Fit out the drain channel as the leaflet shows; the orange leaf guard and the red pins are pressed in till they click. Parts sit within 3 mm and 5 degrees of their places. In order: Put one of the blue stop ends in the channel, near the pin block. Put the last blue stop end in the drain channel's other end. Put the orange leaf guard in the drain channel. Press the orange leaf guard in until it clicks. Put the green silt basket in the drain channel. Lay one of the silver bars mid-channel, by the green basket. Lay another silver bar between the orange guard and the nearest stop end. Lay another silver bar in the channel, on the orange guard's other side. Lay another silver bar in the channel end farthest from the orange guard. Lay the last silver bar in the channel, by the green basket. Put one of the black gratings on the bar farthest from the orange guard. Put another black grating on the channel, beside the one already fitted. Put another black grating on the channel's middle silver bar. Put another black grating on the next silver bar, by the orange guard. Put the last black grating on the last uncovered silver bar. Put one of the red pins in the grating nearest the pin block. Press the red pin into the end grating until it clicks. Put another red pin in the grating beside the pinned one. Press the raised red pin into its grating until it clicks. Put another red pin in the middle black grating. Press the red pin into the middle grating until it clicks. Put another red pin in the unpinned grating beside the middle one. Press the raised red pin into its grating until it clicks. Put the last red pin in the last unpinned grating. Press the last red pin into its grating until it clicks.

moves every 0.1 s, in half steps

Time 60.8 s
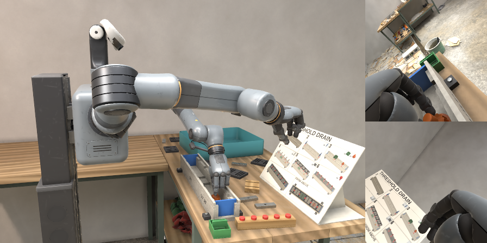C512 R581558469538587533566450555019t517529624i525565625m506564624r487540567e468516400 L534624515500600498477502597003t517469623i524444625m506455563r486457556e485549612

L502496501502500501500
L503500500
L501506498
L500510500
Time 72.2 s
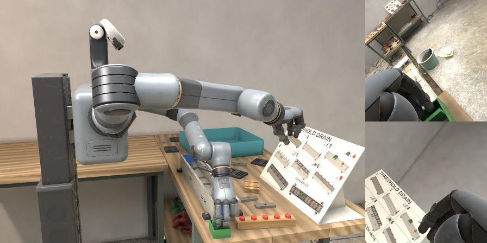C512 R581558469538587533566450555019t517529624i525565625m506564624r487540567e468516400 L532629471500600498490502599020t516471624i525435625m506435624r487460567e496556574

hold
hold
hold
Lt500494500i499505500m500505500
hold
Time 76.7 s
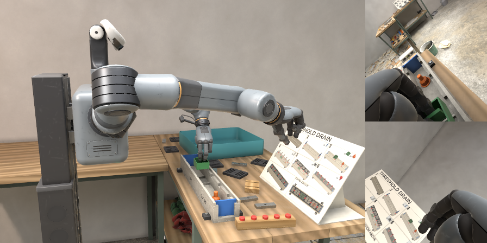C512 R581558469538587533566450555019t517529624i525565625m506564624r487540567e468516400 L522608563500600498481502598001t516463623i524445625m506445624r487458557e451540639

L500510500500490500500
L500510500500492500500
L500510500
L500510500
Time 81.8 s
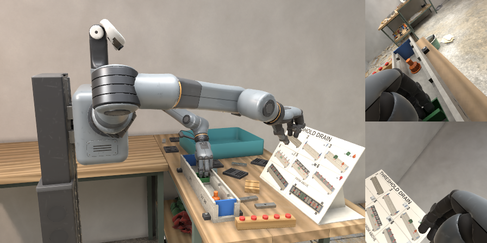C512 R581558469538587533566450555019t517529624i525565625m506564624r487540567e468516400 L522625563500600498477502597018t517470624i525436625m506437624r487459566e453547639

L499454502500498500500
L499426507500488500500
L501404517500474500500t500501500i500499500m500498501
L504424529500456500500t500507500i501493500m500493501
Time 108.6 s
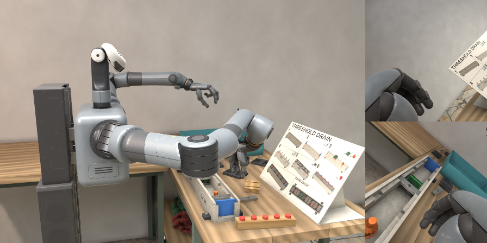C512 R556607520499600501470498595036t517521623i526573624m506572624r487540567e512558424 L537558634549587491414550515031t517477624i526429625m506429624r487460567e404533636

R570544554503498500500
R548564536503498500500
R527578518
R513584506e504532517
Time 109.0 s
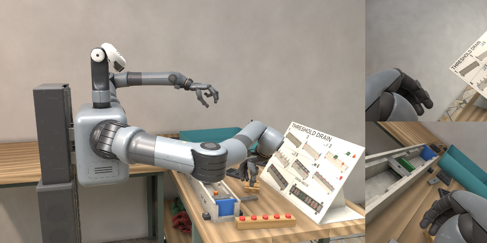C512 R565621527498600503469497595036t517520623i526573624m506573624r487540567e519567437 L537558634549587491414550515031t517477624i526429625m506429624r487460567e404533636

R504572501
R500550500
R498530499
hold
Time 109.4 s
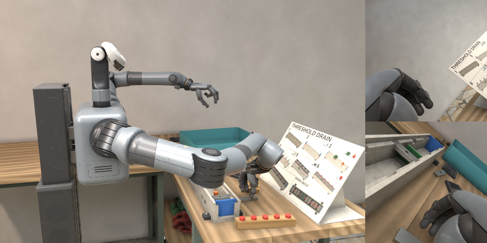C512 R566630527499600503469497595036t517520623i526573624m506573624r487540567e519571438 L537558634549587491414550515031t517477624i526429625m506429624r487460567e404532636

hold
hold
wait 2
R500502500
R502508501
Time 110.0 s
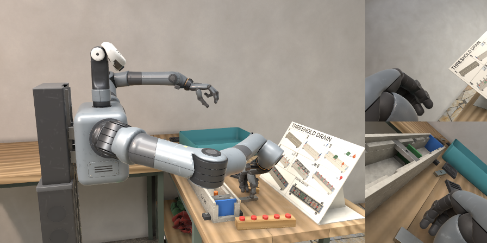C512 R566631527499600503469497595036t517520623i526573624m506573624r487540567e519572438 L537558634549587491414550515031t517477624i526429625m506429624r487460567e404532636

R502512501498502499500
R500510500
R499510502
R500510500
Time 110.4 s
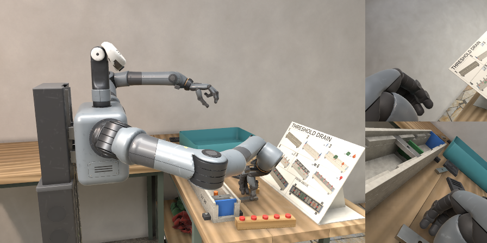C512 R566633527499600502470498595036t517520623i526573624m506573624r487540567e519573439 L537558634549587491414550515031t517477624i526429625m506429624r487460567e404532636

R500510500
R500510500
R500512500
R498512499
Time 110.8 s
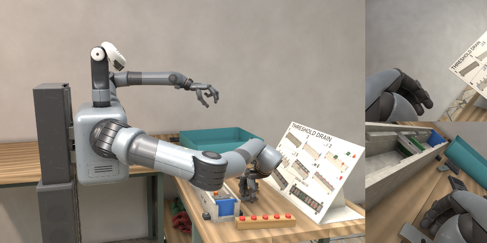C512 R566636527499600502470498595036t517520623i526573624m506573624r487540567e518574439 L537558634549587491414550515031t517477624i526429625m506429624r487460567e404532636

R498510499
R500500500
hold
hold
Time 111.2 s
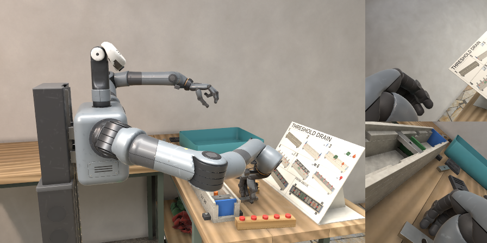C512 R566636527499600502470498595036t517520623i526573624m506573624r487540567e518574439 L537558634549587491414550515031t517477624i526429625m506429624r487460567e404532636

hold
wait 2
R500502497
Rt500503500i500498500m500498500
R500504497t500505500i500496500m500496500
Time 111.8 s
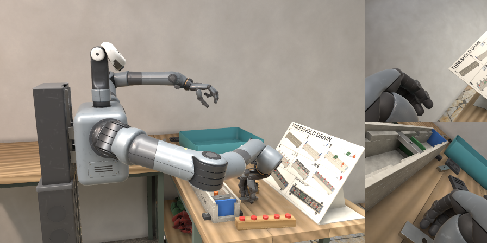C512 R566636527500600502470498595034t517521623i526572624m506572624r487540567e518574439 L537558634549587491414550515031t517477624i526429625m506429624r487460567e404532636

Rm500496500
Rt500504500i500496500m500496500
Rt500505500i500496500m500496500
Rm500496500
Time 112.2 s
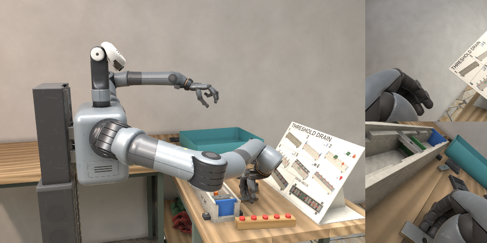C512 R566636527500600502470498595027t516524624i525567624m506567624r487540567e518574439 L537558634549587491415550515031t517477624i526429625m506429624r487460567e404532636

Rt500505500i500496500m500495500
R499504502t500506499i500496500m500495500
Rt500506499i500496500m500495500
Rt501506500i500496500m500495500
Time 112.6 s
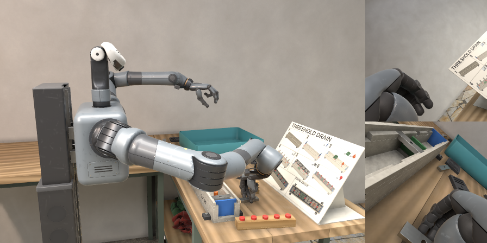C512 R566636527500600502470498595020t516526624i525563624m506562625r487540567e518574439 L537558634549587491415550515031t517477624i526429625m506429624r487460567e404532636

Rt501501500i500501500m500499500
Rt501507498i500499499m500498498r500500499
Rt501513496i500496498m500496497r500500497
Rt502518495i499493498m500493497
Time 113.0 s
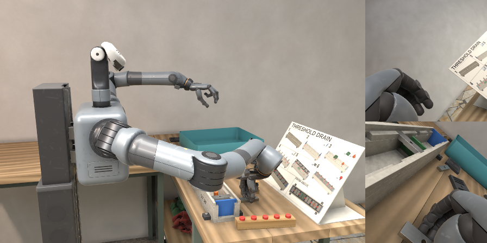C512 R566636527500600502470498595018t517528623i525563624m506561624r487540565e518574439 L537558634549587491414550515031t517477624i526429625m506429624r487460567e404532636

R499500502t501516496r500500497
R499482502r500500497
R499458502r500500497
R492426501r500500497
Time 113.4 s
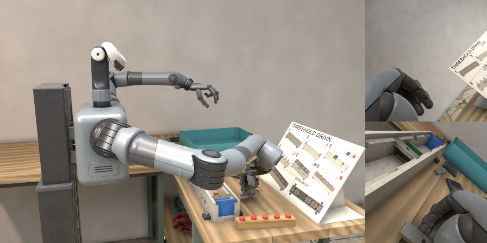C512 R565630527499600502470498595017t516529623i525563624m506562624r487540561e518572438 L537558634549587491414550515031t517477624i526429625m506429624r487460567e404532636

R474404499t502514496m500492497r500500497
R445406500500504500500e485450459
R414424503500506500500r500501498
R394452501502506501500
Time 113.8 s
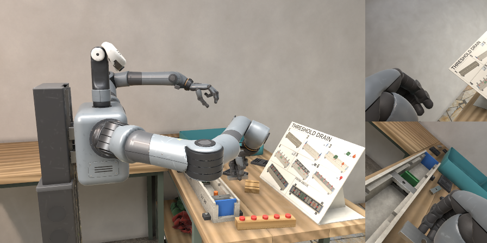C512 R551611527500600502472498596017t517529623i525563624m506562624r487541558e515563430 L537558634549587491414550515031t517477624i526429625m506429624r487460567e404532636

R387476501502506501500
R397496501500506503500t501514496r500501499
R416508502500506503500
R449522501e486496483
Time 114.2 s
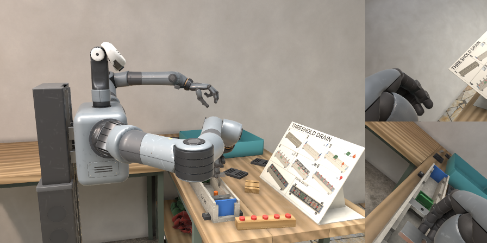C512 R531611527499600503477497597017t517529623i525563624m506562624r487542557e509559420 L537558634549587491415550515031t517477624i526429625m506429624r487460567e404532636

R479530500e497502495
R494520500
R500508500
hold
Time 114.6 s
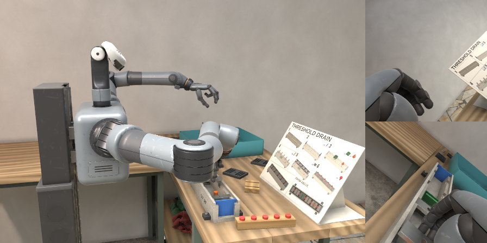C512 R529615527499600503477497597017t517529623i525563624m506562624r487542557e508560419 L537558634549587491414550515031t517477624i526429625m506429624r487460567e404531636

hold
hold
R502504501497494497500
R500508503493488496500
R500510503493490496500
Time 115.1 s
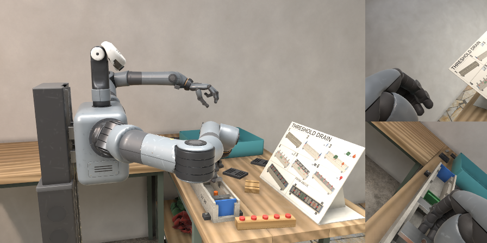C512 R529615527500600500473500596017t517529623i525563624m506562624r487542557e509560421 L537558634549587491414550515031t517477624i526429625m506429624r487460567e404531636

R500510503
R499510502
R498510499
R500512497
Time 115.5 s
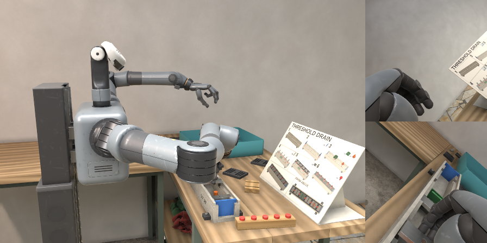C512 R529618528501600499471502596017t517529623i525563624m506562624r487542557e510561422 L537558634549587491414550515031t517477624i526429625m506429624r487460567e404531636

R500512500
R500510500
R500510500
R500510500
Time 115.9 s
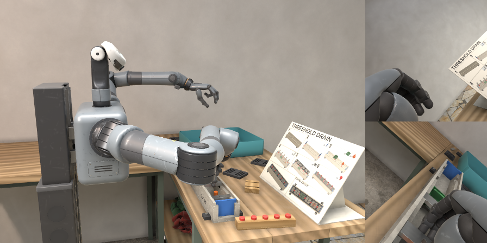C512 R529620528501600499471502596017t517529623i525563624m506562624r487542557e510563422 L537558634549587491414550515031t517477624i526429625m506429624r487460567e404531636

R500510500
R500510500
R500510500
R500510500
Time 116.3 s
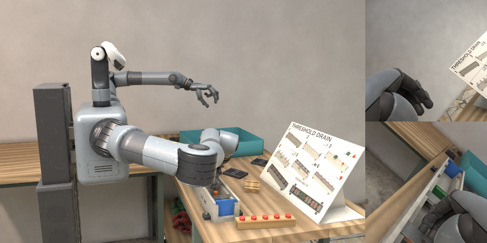C512 R529623528501600499471502596017t517529623i525563624m506562624r487542557e510564422 L537558634549587491414550515031t517477624i526429625m506429624r487460567e404531636

R498510499
R500498500
R500498500
hold
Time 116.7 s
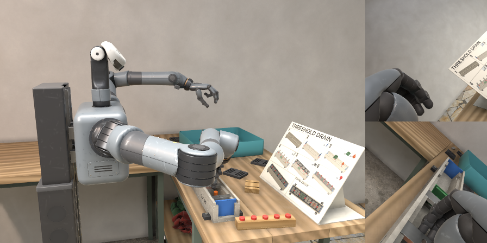C512 R529623528501600499471502596017t516528623i525562624m506561624r487542557e510564422 L537558634549587491414550515031t517477624i526429625m506429624r487460567e404531636

hold
hold
hold
hold
Lt500504500i500495501m500504498
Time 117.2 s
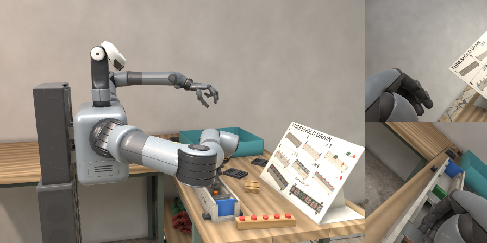C512 R529623528501600499471502596017t516528623i525562624m506561624r487542557e510564422 L537558634549587491414550515032t517477624i526429625m506429624r487460567e404531636

Lt500514501i502484502m500516487
Lt500527500i503473500m500525470
Lt500530498i503472498m500522461
Lt500522497m500510470
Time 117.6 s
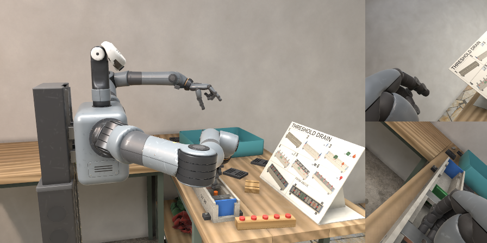C512 R529623528501600499471502596017t516528623i525562624m506561624r487542557e510564422 L537558634549587491414550515062t517506624i529399625m506456588r487460567e404531636

Lm500502481
hold
Li500499500m500500495
Rt500511498i500495499m500495498 Lm500500498
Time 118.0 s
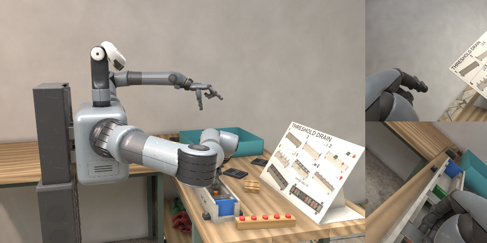C512 R529623528501600499471502596017t516528623i525562624m506561624r487542557e510564422 L537558634549587491414550515071t517512622i529395624m506456575r487460567e404531636

Rt500504499i500498499m500498499
Rt500499500i500501500m500501500
Rt500499500m500501500
Rt500499500i500502500m500502500
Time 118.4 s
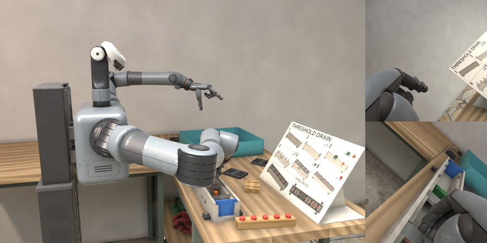C512 R529623528501600499471502596021t516526624i525564624m506563624r487542557e510564422 L537558634549587491414550515071t516513622i529395624m506456575r487460567e404531636

Rt500498500i500503500m500503500
Rt500495500i500505500m500507500r500499501
Rt501496500i500505500r500499505
Rt501499500m500505500r500499505
